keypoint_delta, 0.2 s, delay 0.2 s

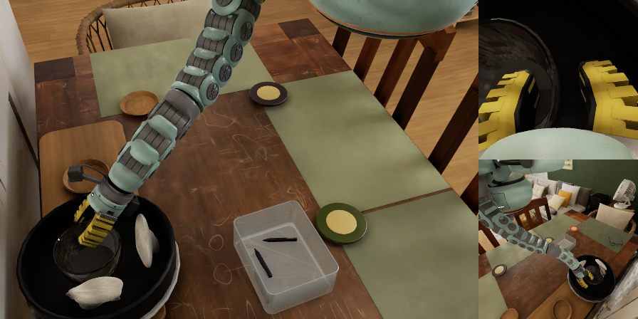R -301 781 577, -62 70 -36, -39 13 91, 37. Camera 871, 0 71 70, 100 -1 0

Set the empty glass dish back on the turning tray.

R503483502498501504502500496
